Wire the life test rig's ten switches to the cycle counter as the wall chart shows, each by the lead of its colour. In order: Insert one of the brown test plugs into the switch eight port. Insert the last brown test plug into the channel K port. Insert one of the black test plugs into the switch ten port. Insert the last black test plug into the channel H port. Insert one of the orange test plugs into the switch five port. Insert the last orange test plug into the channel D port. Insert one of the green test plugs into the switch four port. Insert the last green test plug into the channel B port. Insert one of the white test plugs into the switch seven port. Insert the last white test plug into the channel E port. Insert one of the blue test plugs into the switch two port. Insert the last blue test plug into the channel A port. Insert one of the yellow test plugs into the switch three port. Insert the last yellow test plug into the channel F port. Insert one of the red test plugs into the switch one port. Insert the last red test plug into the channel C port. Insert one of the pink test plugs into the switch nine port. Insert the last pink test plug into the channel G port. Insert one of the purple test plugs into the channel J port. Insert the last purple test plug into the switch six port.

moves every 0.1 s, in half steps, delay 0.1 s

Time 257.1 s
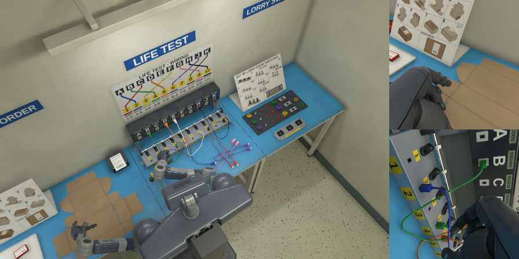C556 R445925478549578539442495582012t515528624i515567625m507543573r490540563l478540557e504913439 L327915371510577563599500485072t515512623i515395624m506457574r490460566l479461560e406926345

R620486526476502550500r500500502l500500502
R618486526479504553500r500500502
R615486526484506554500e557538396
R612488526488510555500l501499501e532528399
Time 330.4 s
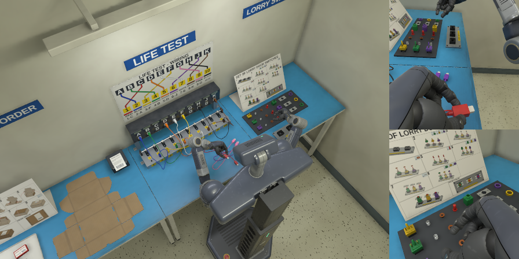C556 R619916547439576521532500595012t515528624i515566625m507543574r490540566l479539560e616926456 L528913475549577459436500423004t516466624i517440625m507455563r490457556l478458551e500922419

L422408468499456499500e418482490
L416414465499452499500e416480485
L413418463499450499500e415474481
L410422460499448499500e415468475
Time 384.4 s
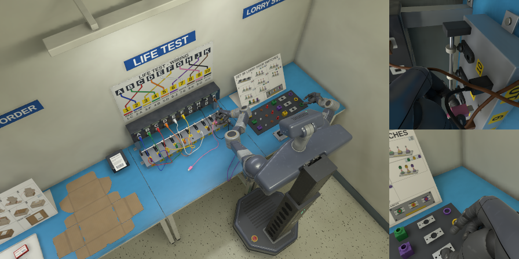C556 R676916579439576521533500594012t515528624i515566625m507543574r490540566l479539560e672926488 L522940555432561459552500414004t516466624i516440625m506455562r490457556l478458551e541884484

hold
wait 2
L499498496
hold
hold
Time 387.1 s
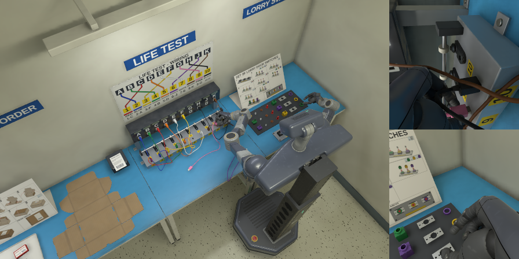C556 R676916579439576521533500594012t515528624i515566625m507543574r490540566l479539560e672926488 L522944555432564463551504414003t514466624i516440625m506455562r490457556l478458551e540887482

hold
hold
L498512490504500501500t503481493i503519493e499502499
L501516487510500504500t505471488i505528487m500500501e496506496
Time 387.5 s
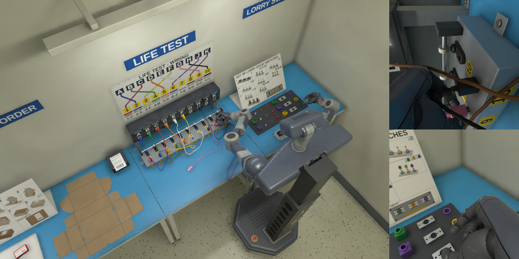C556 R676916579439576521533500594012t515528624i515566625m507543574r490540566l479539560e672926488 L522944555432564463551505414003t514466624i516440625m506455562r490457556l478458551e540887482

L501522484511498506500t506470487i506530486
L500528483510498507500t506471487i506531485
L500532483510500507500t507471487
L500534483510500504500
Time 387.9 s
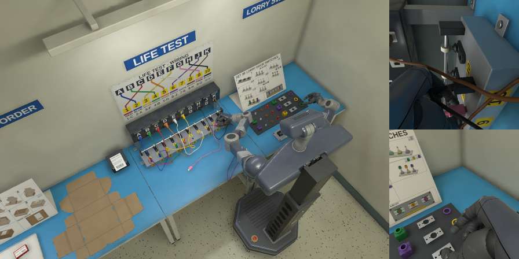C556 R676916579439576521533500594012t515528624i515566625m507543574r490540566l479539560e672926488 L523946554428563469550516415001t511462622i515438625m507455563r490457556l478458551e540888481

L498524484i506534484m500500499
L497522486497498497500
L496522487
hold
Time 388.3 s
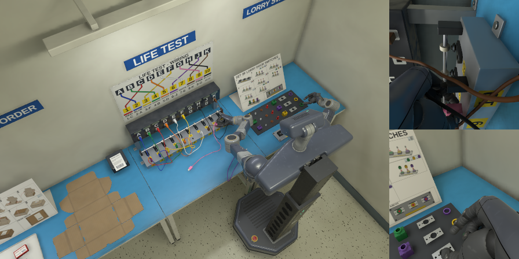C556 R676916579439576521533500594012t515528624i515566625m507543574r490540566l479539560e672926488 L523947554426562473550522416000t509459621i516435626m507455563r490457556l478458551e540890481

L496522487
hold
L496520487t510475488
L496514493487500490500t509483493i505528488m500500502r500501502l500501501
L494506497477500486500t507500500i501512496m500501507r500501504l501502505
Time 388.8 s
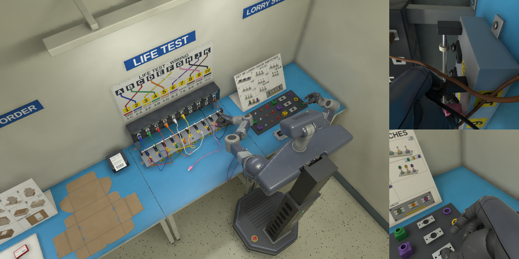C556 R676916579439576521533500594012t515528624i515566625m507543574r490540566l479539560e672926488 L523948554427562472550520416000t508459621i515435626m507455562r490457556l478458551e541890481

L493500501476498485500t507511502i501500499m500502508r500504507
L494496503477498486500t506511503i500498500m500501506r500502508l501502507
L499496501487500490500t505510502i500497500l500501504
L501494499t503508501m500500502
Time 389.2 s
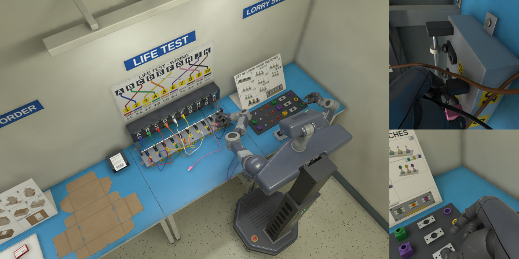C556 R676917579439576521533500594012t515528624i515566625m507543574r490540566l479539560e672926488 L522947555433564461551501414009t515470624i515435625m507457570r490460564l479461558e542887483

Lm500500502l500500501
Lm500500502r500500501
Lt500499500m499499503
Lt499492499i501505499m499499501r500500499
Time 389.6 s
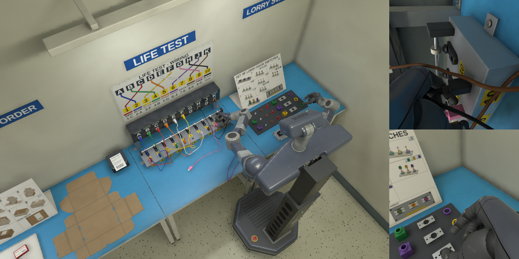C556 R676916579439576521533500594012t515528624i515566625m507543574r490540566l479539560e672926488 L522947555434564461551500414015t517476624i515434625m507457572r490460566l479461559e542887483

Lt499486497i501511497m500500498r500500497l501499498
Lt500482495i502516495
Lt500488497i501511497m500500497r500500497l501500497
Lt500498500i500503500m500500497r500500497l501500497
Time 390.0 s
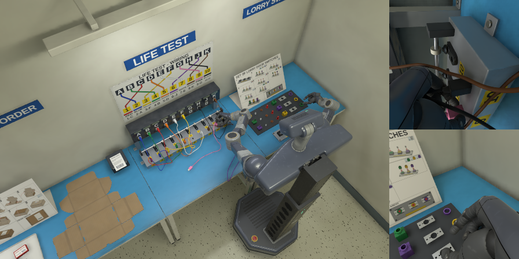C556 R676916579439576521533500594012t515528624i515566625m507543574r490540566l479539560e672926488 L522947555434564461551500414003t516466623i516439624m507457571r490460563l479460558e542887483

Lt500501501i500500501m500500497
Lm500500497r500500497l500500498
Lm500500499r500499499l499499499
Lm500500501r500499501l500500501
Lm500500503l500500502
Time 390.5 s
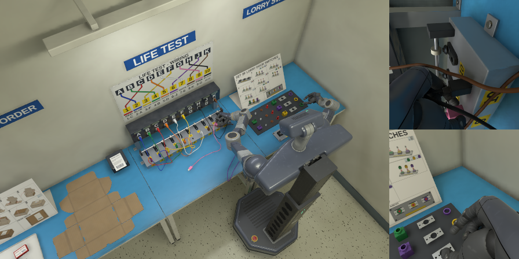C556 R676916579439576521533500594012t515528624i515566625m507543574r490540566l479539560e672926488 L523947555434564461551500414006t515467624i516437625m506456567r490459560l479460554e542887483

L496500496i500501500m500500503r500500503
Lt500501500m500500503l500500502
hold
Lm500500502r500500501
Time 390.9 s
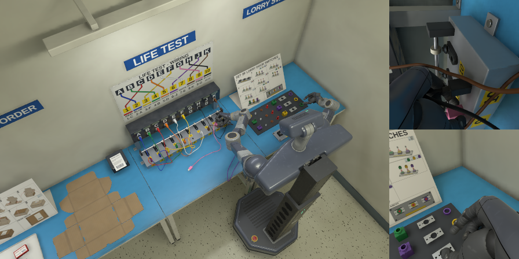C556 R676916579439576521533500594012t515528624i515566625m507543574r490540566l479539560e672926488 L522947555434564461551500414006t515468624i516437625m507457571r490459563l479460557e542887483

Lr500500501
Ll500500501
L506496500r500500501
L517492505
L527478507m500500501
L534458502
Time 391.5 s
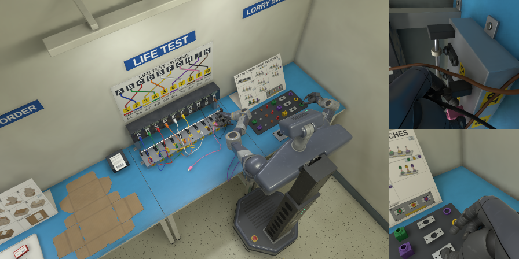C556 R676916579439576521533500594012t515528624i515566625m507543574r490540566l479539560e672926488 L524946556434564461551500414006t515468624i516437625m507457572r490459564l478460558e544886484

L537440488
L536424463e460478498
L525426435500496497500e439480485
L506446411501492493500e426494470
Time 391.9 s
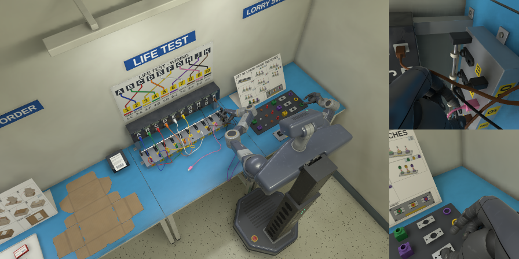C556 R676917579439576521533500594012t515528624i515566625m507543574r490540566l479539560e672926488 L532934553434564461551501414006t515468624i516438625m507457573r490459565l478460558e540882484

L479462401504488484500t500504501i500496500m500500501r500501502l500500501
L455474403508482477500
L464488440505484483500
L487498479i499499500
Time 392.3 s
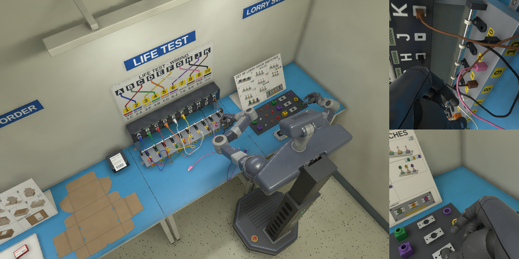C556 R676916579439576521533500594012t515528624i515566625m507543574r490540566l479539560e672926488 L529925533445573460558498418010t515471624i516435625m507457574r490460566l478460559e521884473

hold
hold
hold
hold
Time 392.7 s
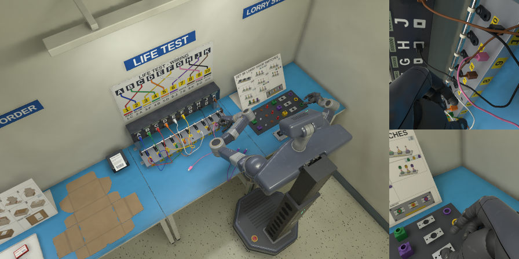C556 R676917579439576521533500594012t515528624i515566625m507543574r490540566l479539560e672926488 L528925531448574458560497420011t515472625i515434625m507457574r490460566l478460559e519884472

L483496478503496494500
L466494458507492487500
L446492438511486477500
L431490421514482469500e435522403
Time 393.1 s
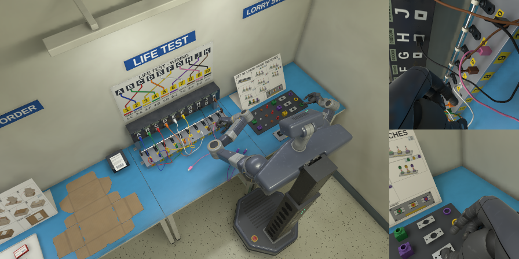C556 R676916579439576521533500594012t515528624i515566625m507543574r490540566l479539560e672926488 L524924527453578458562496422012t515472625i515434625m507457574r490460566l478460559e515886467

L424486414519480463500e439528382
L424486412524478459500e456538367
L424488412528478457500e477544360
L426490413532480459500e500548357
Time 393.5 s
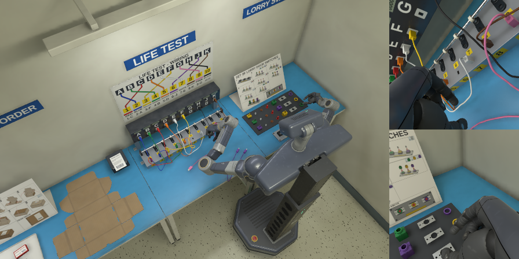C556 R676916579439576521533500594012t515528624i515566625m507543574r490540566l479539560e672926488 L509922509483592466571488431012t515472625i515434625m507457574r490460566l478460559e502893441

L428490413536480463500e524552361
L428490413539478468500e548556371
L430490412544476476500e570558386
L431492410546474481500
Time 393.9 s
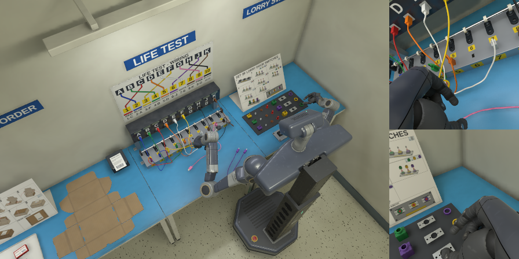C556 R676916579439576521533500594012t515528624i515566625m507543574r490540566l479539560e672926488 L494920491515599493577484438012t515472625i515434625m507457574r490460566l478460559e507904410

L434492410545470485500
L434494410542468491500
L433494409540464494500
L433494409538462495500e576540511
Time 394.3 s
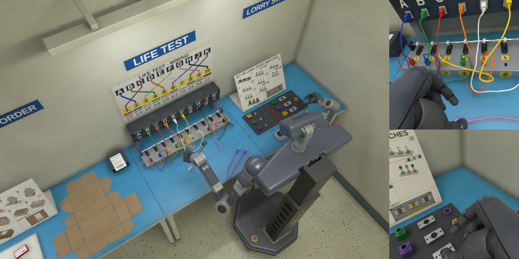C556 R676916579439576521533500594012t515528624i515566625m507543574r490540566l479539560e672926489 L479918473523592532588494453012t515472625i515434625m507457574r490460566l478460559e528917395

L436494414532464495500e557534533
L443496421525468497500e533522538
L454496438516478498500e512512528
L468498455510486498500e500504517
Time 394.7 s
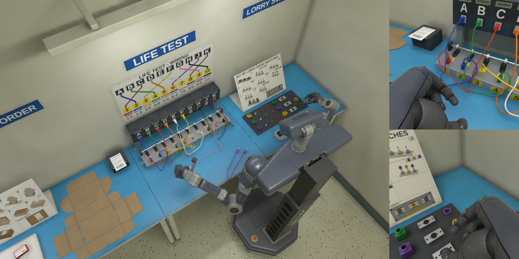C556 R676916579439576521533500594012t515528624i515566625m507543574r490540566l479539560e672926489 L464916455514579559598500478012t515472625i515434625m507457574r490460566l478460559e541924399

L484498476e499502507
L496498493
hold
hold
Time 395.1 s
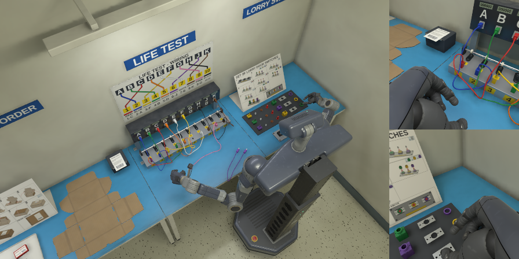C556 R676916579439576521533500594012t515528624i515566625m507543574r490540566l479539560e672926489 L459916450510577564599500484012t515472625i515434625m507457574r490460566l478460559e540925402

hold
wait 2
L504500501
hold
hold
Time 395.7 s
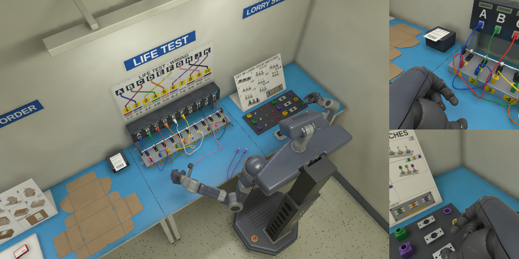C556 R676916579439576521533500594012t515528624i515566625m507543574r490540566l479539560e672926489 L460916450510577563599500484012t515472625i515434625m507457574r490460566l478460559e541925402

hold
B500501500
B500508500
B501520500
B501532500
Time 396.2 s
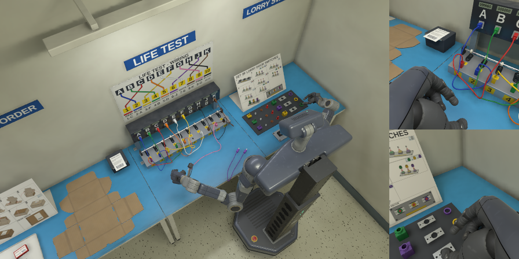C556 R675917579439576521533500594012t515528624i515566625m507543574r490540566l479539560e671926488 L459916450510577563599500484012t515472625i515434625m507457574r490460566l478460559e540925401

B501542500
B501551500
B502557500
B502560500
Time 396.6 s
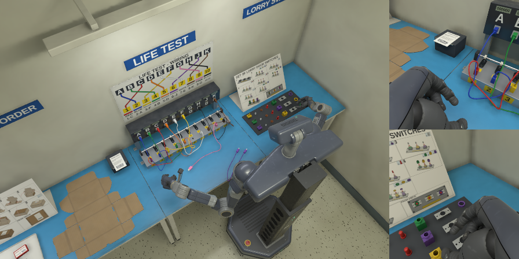C556 R659916569439576521533500594012t515528624i515566625m507543574r490540566l479539560e655926479 L443916441510577563599500484012t515472625i515434625m507457574r490460566l478460559e524925392

B502561499
B501560499
B501557500
B501551500
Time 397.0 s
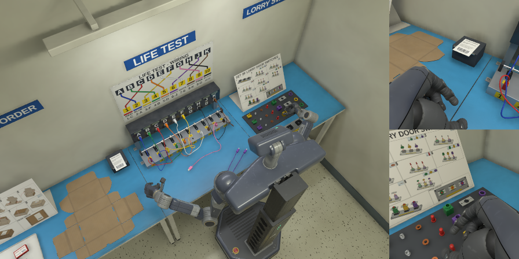C556 R635916556439576521533500594012t515528624i515566625m507543574r490540566l479539560e632926465 L419916428511577563599500484012t515472625i515434625m507457574r490460566l478460559e500925379

B501542500
B501531500
L509494503 B501520500
B500509500
